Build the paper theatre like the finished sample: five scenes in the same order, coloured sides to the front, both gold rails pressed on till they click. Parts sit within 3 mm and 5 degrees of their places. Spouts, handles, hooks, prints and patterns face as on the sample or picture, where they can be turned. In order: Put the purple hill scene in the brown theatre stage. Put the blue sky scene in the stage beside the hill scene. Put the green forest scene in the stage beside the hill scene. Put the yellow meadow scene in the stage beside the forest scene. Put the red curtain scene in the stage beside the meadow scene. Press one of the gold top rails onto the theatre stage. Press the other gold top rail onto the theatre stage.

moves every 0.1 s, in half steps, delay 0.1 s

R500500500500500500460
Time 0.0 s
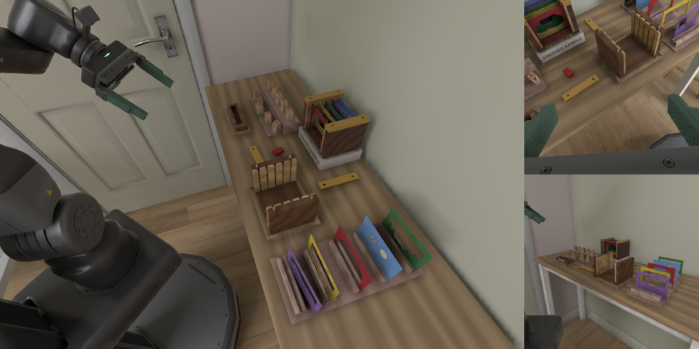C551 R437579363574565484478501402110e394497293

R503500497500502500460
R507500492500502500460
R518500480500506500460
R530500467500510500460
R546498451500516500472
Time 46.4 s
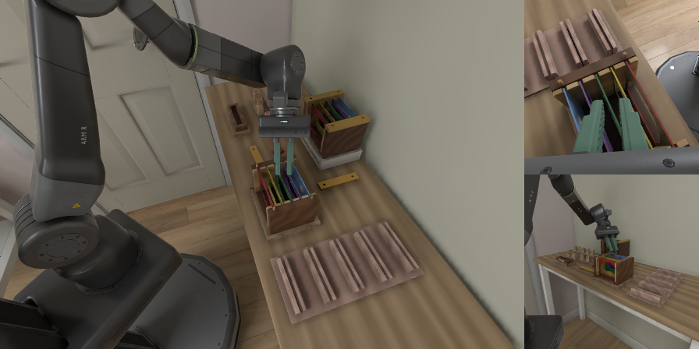C551 R506613335493576436401500511014e441516339

R561504534534558489500
R563502535534558485500
R565502534530560482500
R566504532530560477500
R568510532526558474500
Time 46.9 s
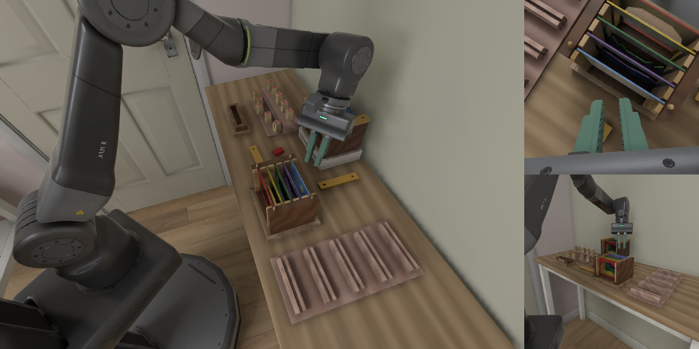C551 R524615345478593472422501563014e455523336

R568522532522556473500
R566542530521554473500
R557560525516546473500
R547572518511536478500
R532574513506526485500
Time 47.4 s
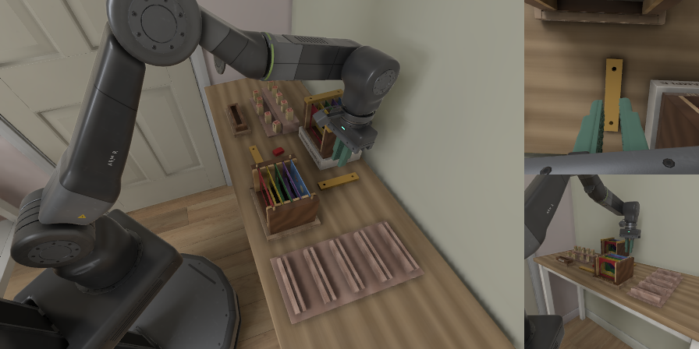C551 R542626353494600497461500592014e463529333

R517566507503516490500
R505548504502506494500
R500528500501502496500
R496512499
R496502499
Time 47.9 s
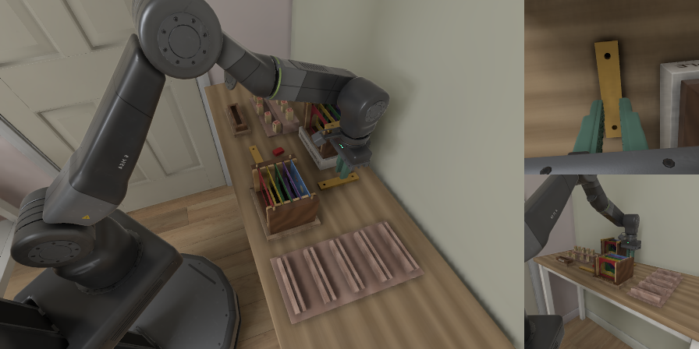C551 R546640354500600500471500596014e468535335

hold
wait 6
R496502499500500500527
R496508499
R496514499
R498520499
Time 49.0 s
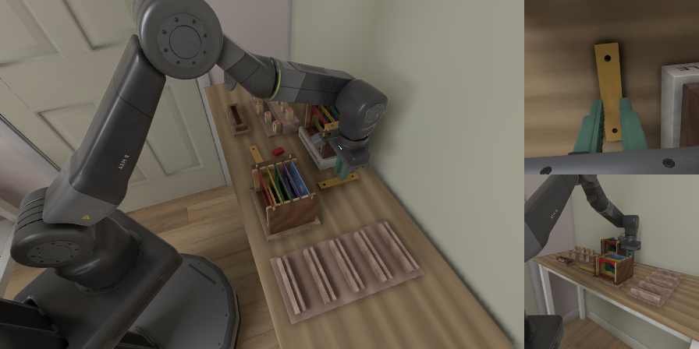C551 R546641354500600500471500596014e468535336

R498524499
R498524499
R498518499
R498512499
hold
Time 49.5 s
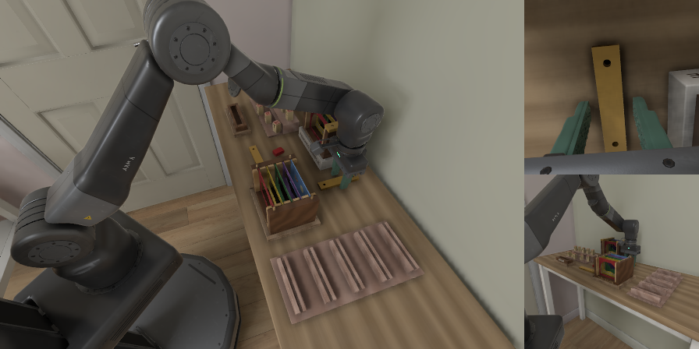C551 R546647354500600500471500596041e470538336

hold
hold
R496498499500500500460
R496498499500500500460
R498498499500500500460
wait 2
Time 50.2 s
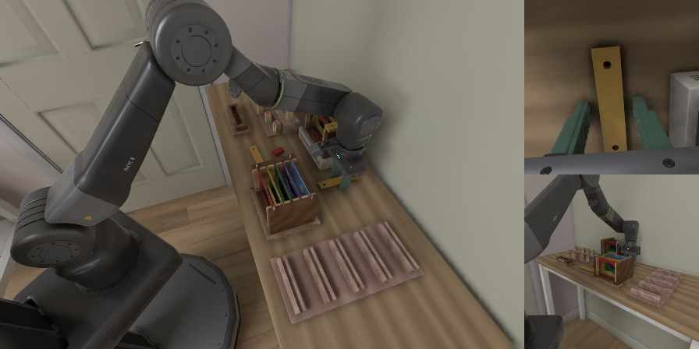C551 R546648354500600500471500596033e470538337

R498498499500500500477
hold
hold
R496494501
R496490501
R498478499
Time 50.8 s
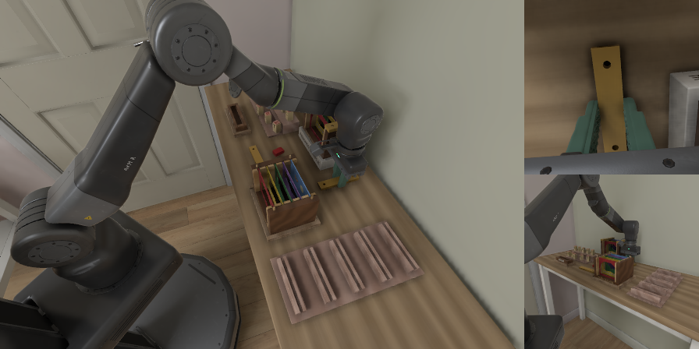C551 R546647354500600500471500596022e470538337

R498460499
R495440496
R492422493
R482412484
R467410471
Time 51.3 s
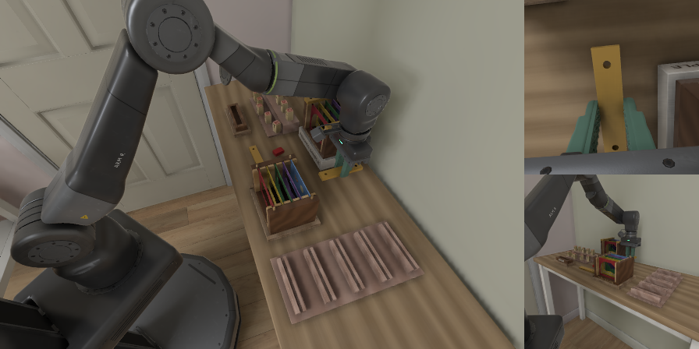C551 R545633353500600500471500596022e466532334

R451418454500498500500
R436434440
R425454430
R418472424
R419486422
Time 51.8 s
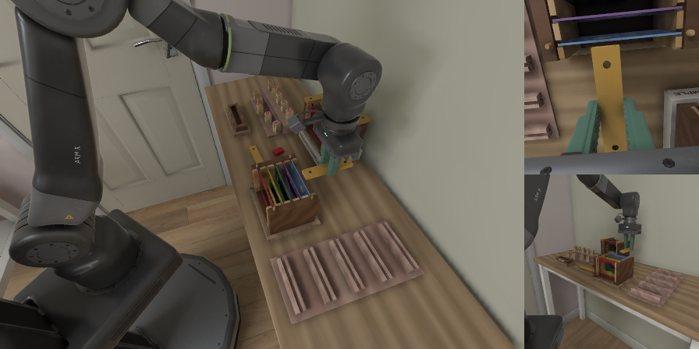C551 R529615338500600500470500596022e450516324

R423494427
R433498437
R444500450498498499500
R460500465
R477498481
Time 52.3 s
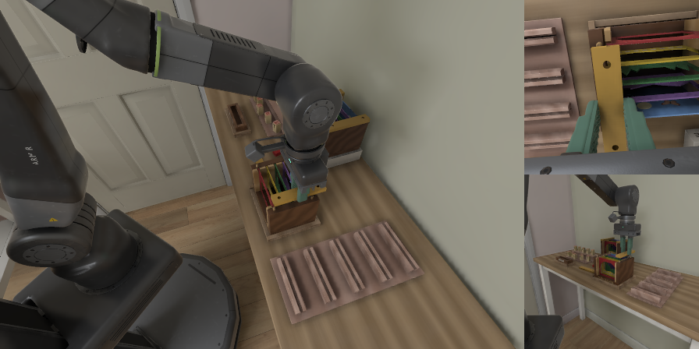C551 R511615321501600500470500595022e434506314

R488498490
hold
hold
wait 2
R498504499
R498510499500502500500
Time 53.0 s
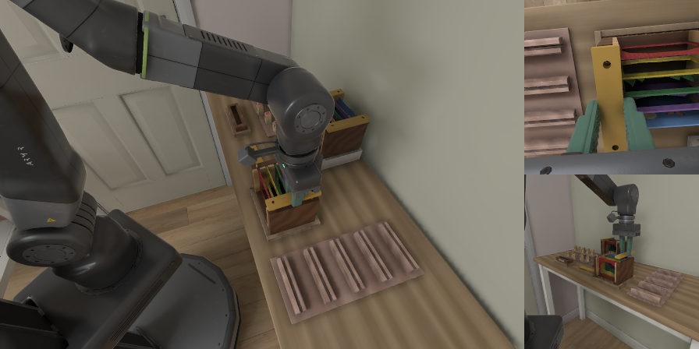C551 R509614319500600500470500595022e432505313

R498512499
R498512499
R498510499
R498508501
R498510501
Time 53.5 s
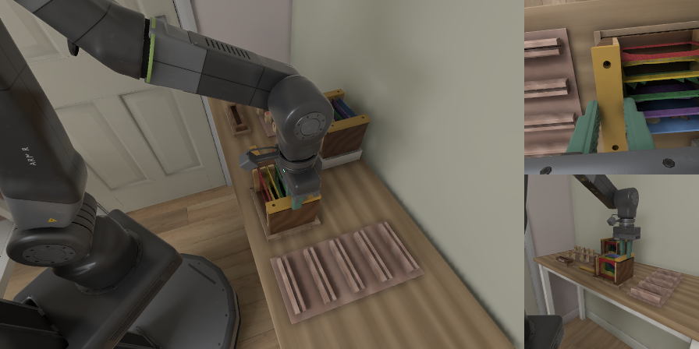C551 R509618319500600500470500596022e434506313

R498512499
R498512499
R498514499
R498518499
R496520499
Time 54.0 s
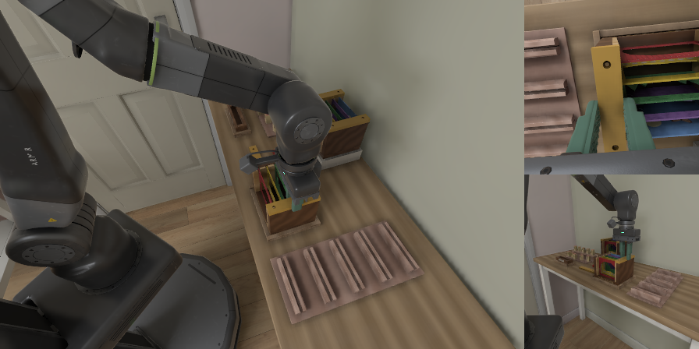C551 R509620319500600500470500596022e435506314

hold
hold
R496512499
R496502499
R496498499
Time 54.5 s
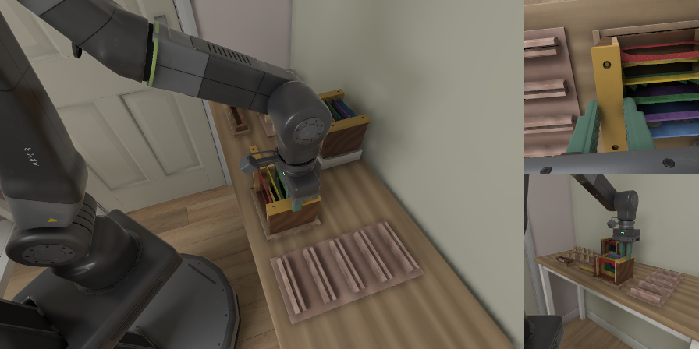C551 R509620319501600500470500596022e435506314

R496494499
hold
R498494499
hold
hold
hold
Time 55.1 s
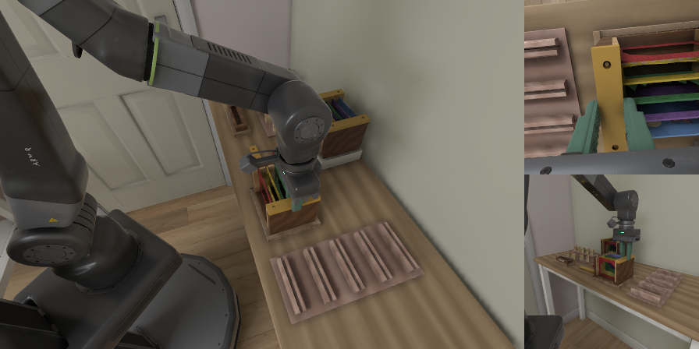C551 R509619319500600499470501596022e434506313

R498498499
hold
hold
hold
R498498501500500500519
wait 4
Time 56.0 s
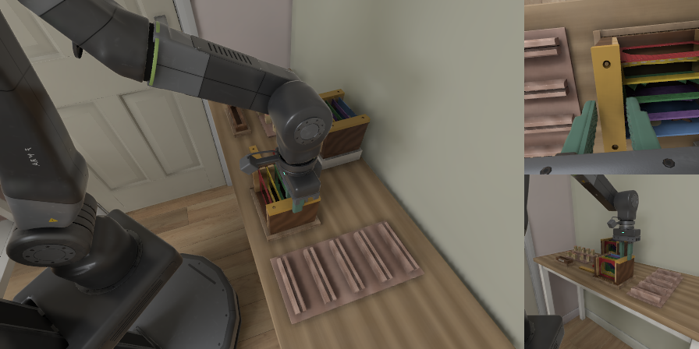C551 R509619319500600500470500595039e435506313

hold
R496496499
R496492499
R498488499
R498482501
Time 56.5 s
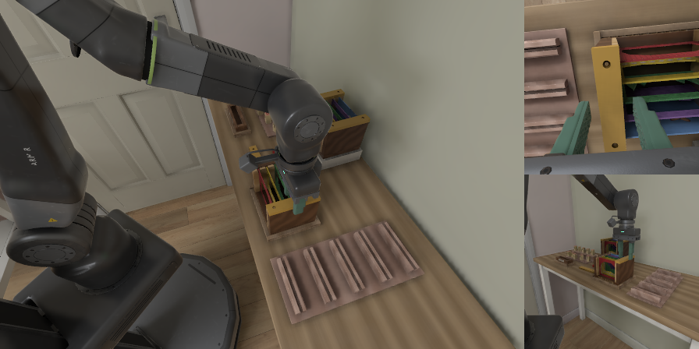C551 R509618319500600500470500595041e434506313

R497482503500498500500
R495484509500494500500
R489490522500482500500
R482494541500468500500
R474498561500454500500
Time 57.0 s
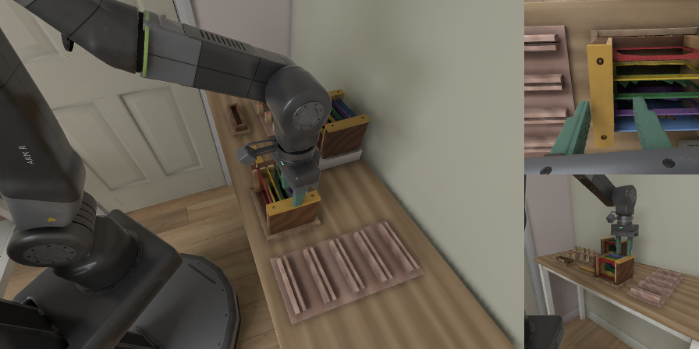C551 R508615323500600500461500592041e432505313

R468500580500438500500
R462500595500426500500
R457498604500420500500
R456498608502416501500
R456500608502416501500
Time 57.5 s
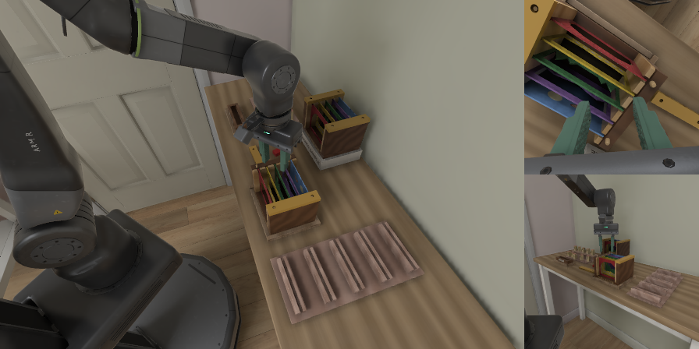C551 R499615347500600499413501549041e427504320

R459502605500418500500
R460508601500422500500
R464522587502432501500
R472540569502446501500
R481558544502462501500
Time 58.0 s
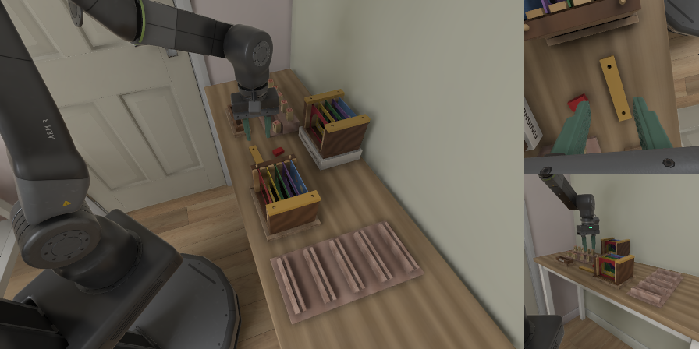C551 R488619374500600500402500480041e424506331

R488574526502478501500
R494574513500490500500
R497564503
R499546498
R499526498
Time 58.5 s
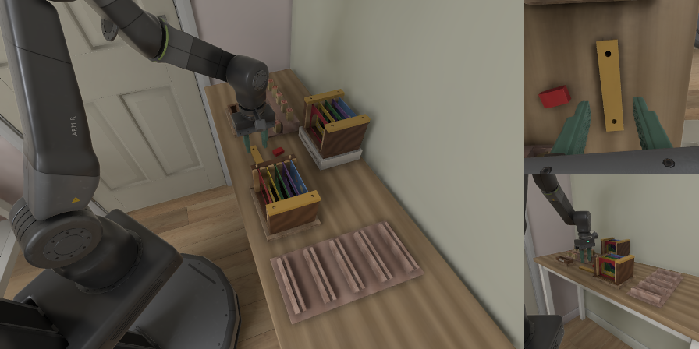C551 R486637379500600499406500465041e431513342

R499512498
hold
hold
R500498500
hold
R498504499
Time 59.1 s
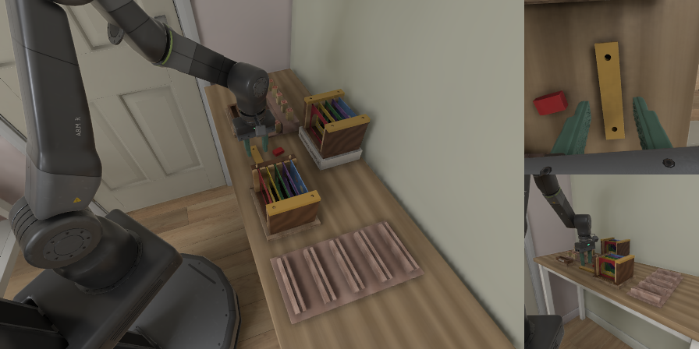C551 R487640379500600500406500466041e433514344

R499512498
R499522496502500501500
R499530498
R498530499
R498522499
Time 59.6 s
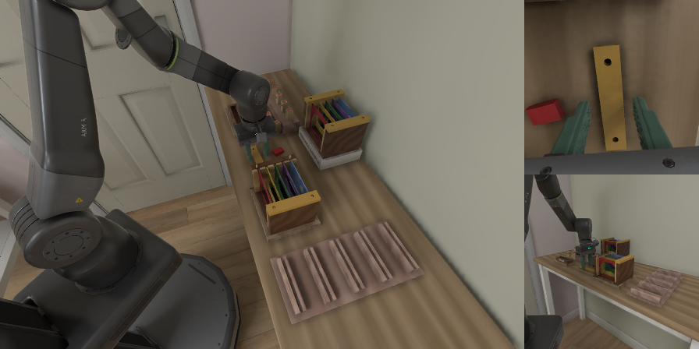C551 R487645379500600500406500466041e435516346

R499512498
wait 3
R498498499500500500460
R498498499500500500460
R498498499500500500460
hold
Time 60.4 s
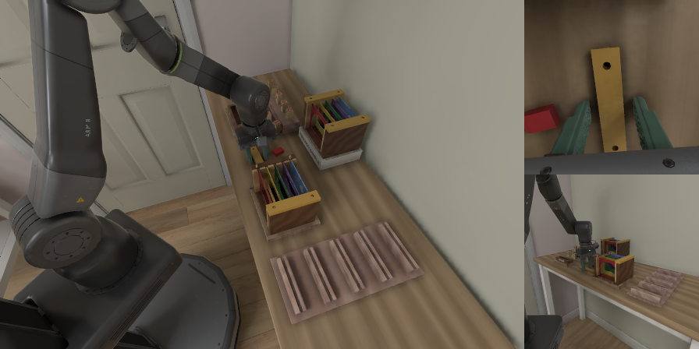C551 R487648379500600500406500466041e436518348

R500498500501500498460
hold
R498498499500500500500
hold
R499496498
R499492498
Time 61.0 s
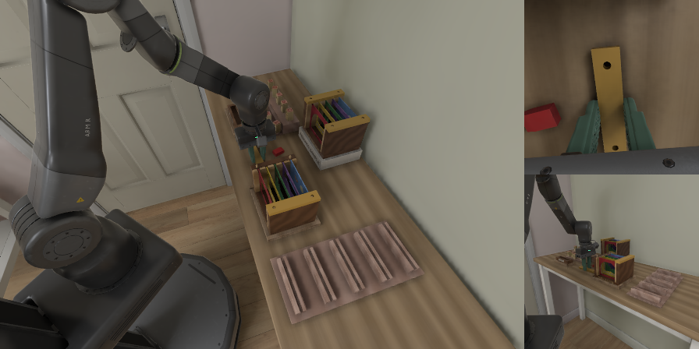C551 R487648379500600500406500466022e436518348

R498478499
R498462499
R499442498
R499424496
R503412490500502500500
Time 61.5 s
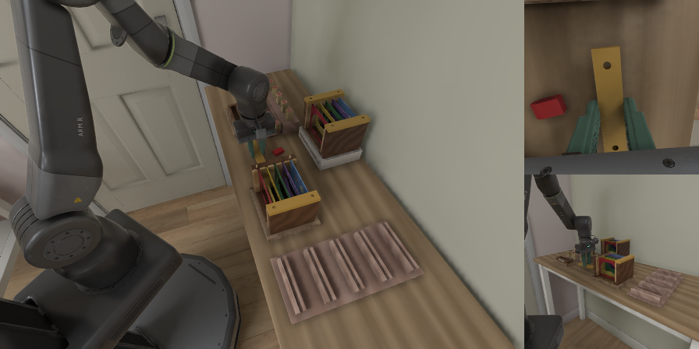C551 R487640379500600500406500466022e433514344

R505410483500506500500
R509420476500518500500
R513436468500532500500
R517454463500546500500
R516472459500562500500
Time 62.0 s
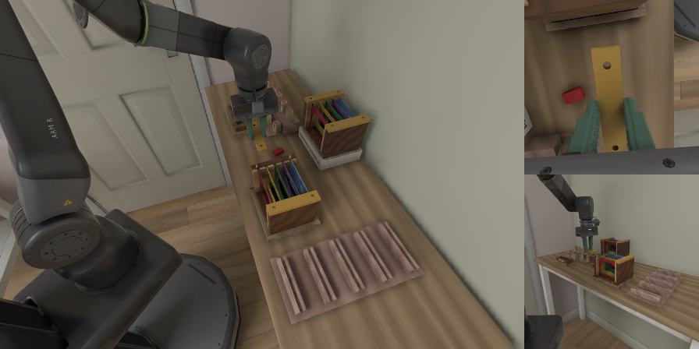C551 R489618374500600501402501479022e425506332

R517486457500574500500
R517496457500580500500
R519500458500584500500
R519498458500584500500
R516498459500582500500
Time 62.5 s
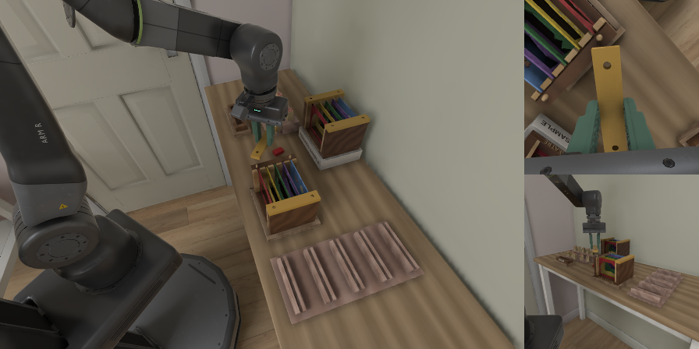C551 R494614362500600501411500547022e425505327

R516498461500578500500
R514498467498568499500
R510498474498554499500
R508500481500538500500
R503500488500522500500
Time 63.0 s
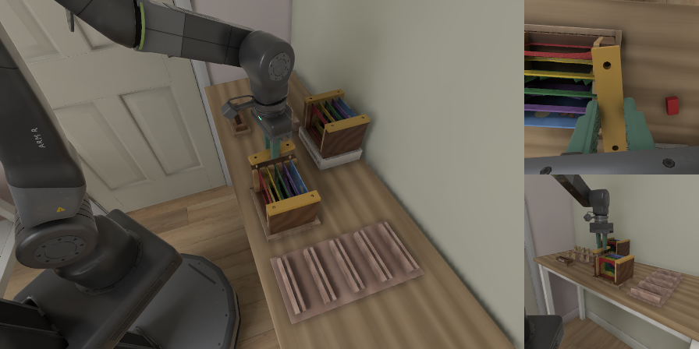C551 R499614353500600500460501592022e427505323

R499498496500510500500
R499498498501504498500
hold
R498498499500500500500
hold
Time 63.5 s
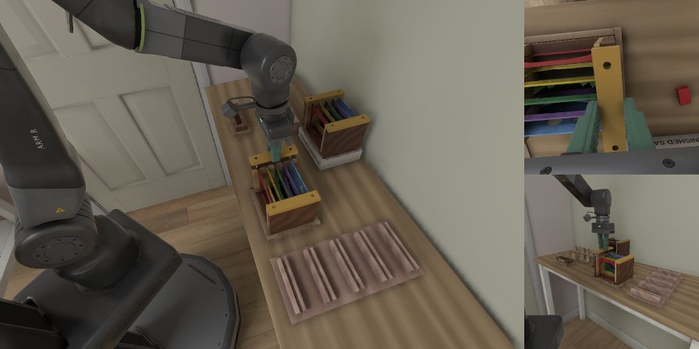C551 R499614351501600500470500596022e427505323

hold
R498504499502500499500
R496510499504498499500
R496512499502498499500
R498512499
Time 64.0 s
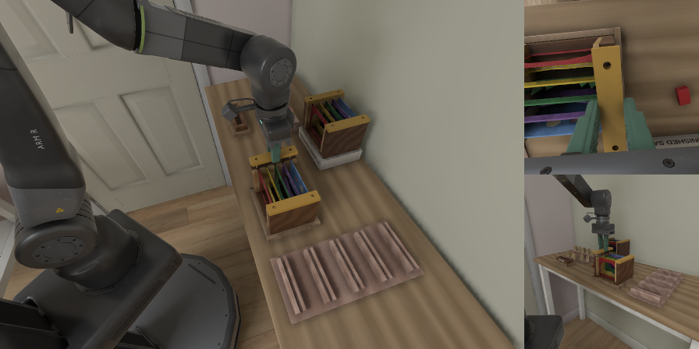C551 R499615351501600501470499595022e427505323

R498510499
R498508499
R498510499
R498512499
R498512499
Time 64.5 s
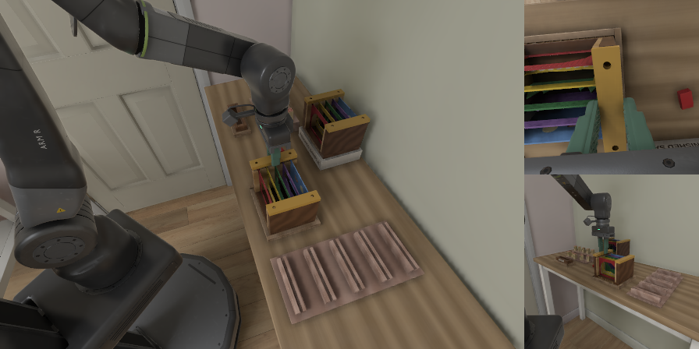C551 R499619351502600501470499595022e428505324

R498512499
R498516499
R498518501
R498518501
hold
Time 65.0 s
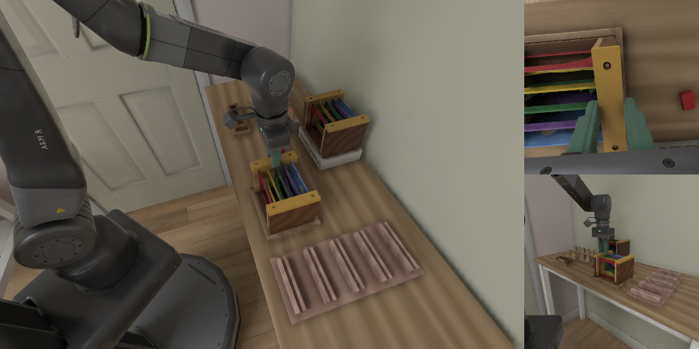C551 R499620351502600501469499595022e429506324

hold
R498510501
R498502501
R498498501
R498494501
hold
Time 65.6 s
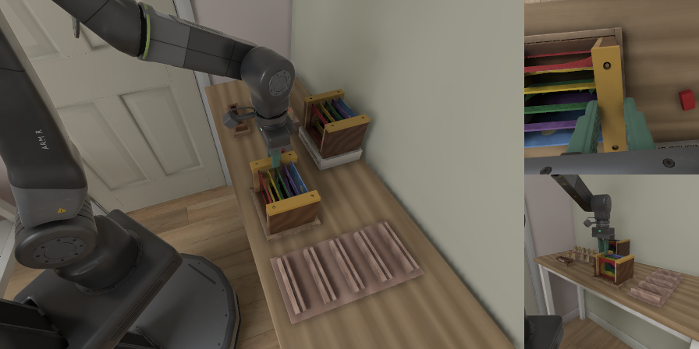C551 R499620351502600501470499595022e429506324

hold
hold
R498496499
R498498499
hold
hold
R498498499500500500527
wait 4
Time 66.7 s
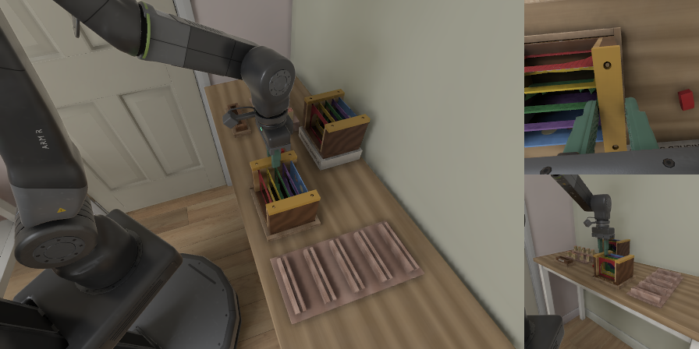C551 R499619351502600502470499595037e429506324

hold
R498496499
R498488499
R498476499502500499500
R498460499505500497500
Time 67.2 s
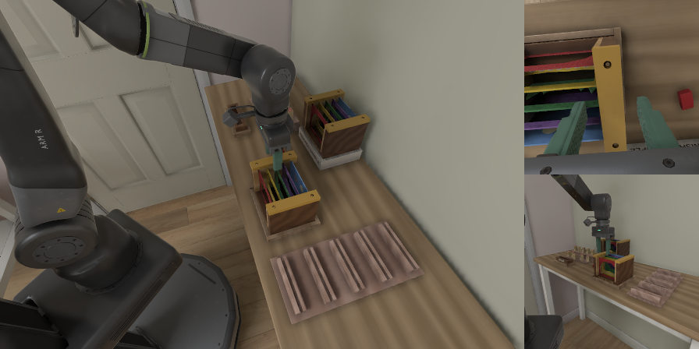C551 R499618351501600502470499595049e428505324

R498446499510500493500
R498438501517500486500
R497432503524500482500
R496430505529500479500
R497434503531500480500
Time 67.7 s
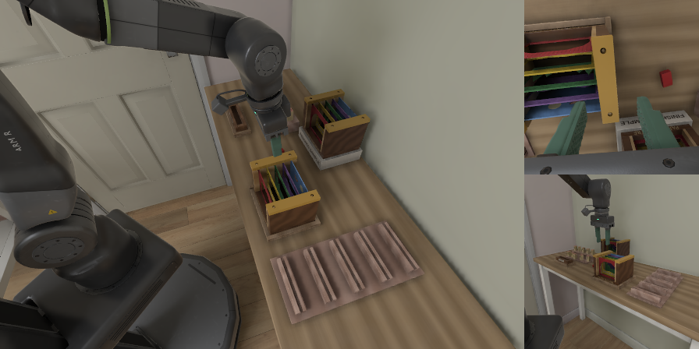C551 R499604352511598514469490595049e417501315

R497440503531500478500
R498452506531500478500
R498466506530500477500
R499478504530500477500
R497488503531500478500
